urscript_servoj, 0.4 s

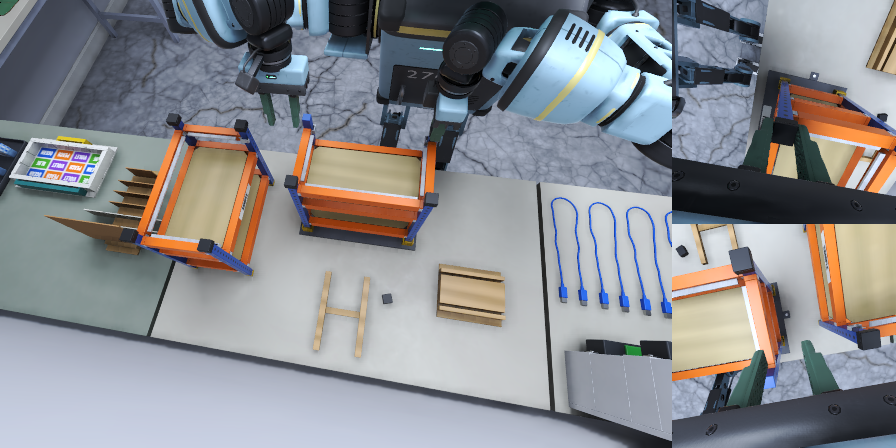R joints 128 77 -68 135 -72 107 -124, 340 -331 331, 21 0 -98, 7 -100 2, 39. L joints 131 9 -80 119 -69 92 -157, 284 -21 289, 0 0 -100, 100 3 0, 25. Torso joints 434. Base. Camera 717 -124 834, -33 -11 -94, -19 98 -5
servoj([2.2350, 1.3433, -1.1895, 2.3485, -1.2582, 1.8630, -2.1632]) # right
rq_move(164) # right
servoj([2.2925, 0.1568, -1.4003, 2.0715, -1.1980, 1.6048, -2.7337]) # left
rq_move(198) # left
set_torso([0.434])
set_base([0.000, 0.000, 0.0000])

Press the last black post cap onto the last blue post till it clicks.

servoj([2.2336, 1.3436, -1.1904, 2.3493, -1.2590, 1.8620, -2.1632]) # right
servoj([2.2991, 0.1566, -1.3898, 2.0635, -1.1858, 1.6142, -2.7371]) # left
rq_move(176) # left
